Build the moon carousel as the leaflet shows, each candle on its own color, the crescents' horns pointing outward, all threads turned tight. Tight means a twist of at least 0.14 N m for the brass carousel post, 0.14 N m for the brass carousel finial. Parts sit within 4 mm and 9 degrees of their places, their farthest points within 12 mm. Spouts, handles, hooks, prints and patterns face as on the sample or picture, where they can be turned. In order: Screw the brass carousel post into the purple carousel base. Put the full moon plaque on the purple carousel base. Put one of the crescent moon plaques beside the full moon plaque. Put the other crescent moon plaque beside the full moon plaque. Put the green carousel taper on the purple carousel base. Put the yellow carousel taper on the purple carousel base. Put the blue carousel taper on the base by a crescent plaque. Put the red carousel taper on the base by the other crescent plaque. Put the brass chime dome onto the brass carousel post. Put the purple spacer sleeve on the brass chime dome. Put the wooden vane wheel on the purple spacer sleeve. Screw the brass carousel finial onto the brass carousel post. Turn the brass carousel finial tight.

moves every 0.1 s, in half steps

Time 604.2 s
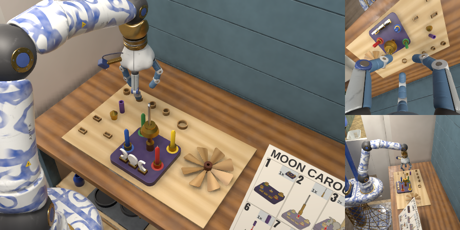C547 R479671439505600505510495599050t500467647i529516646m471516647e432594369

R454558572510478490500
R458568567512476489500
R459572564514476489500
R461576562511476487500
R460578560511476485500
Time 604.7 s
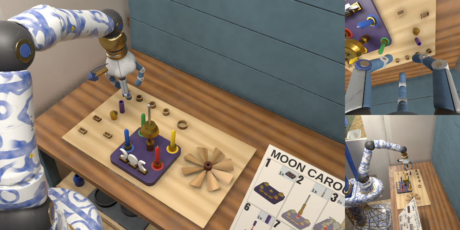C547 R468690458514598516487486598050t500467647i529516646m471516647e428598378

R462578560511478487500
R463576555510480488500
R471572545506484490500
R479564533505488493500
R488550519505492495500
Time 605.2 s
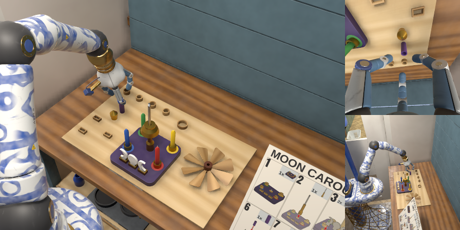C547 R461707470519595523472483594050t500467647i529516646m471516647e424606390

R493536508503496497500
R498520502
hold
hold
hold
hold
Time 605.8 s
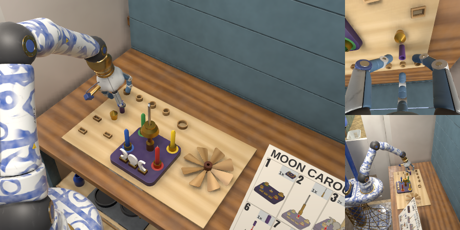C547 R460712471520595525470481594050t500467647i529516646m471516647e423608392

R500514500t500505500i496498500m505498500
R500526500
R500532500t500505500i496498500m505498500
R500534500t500504500i496498500m504497500
R500530498t500501500i499499500m502499500
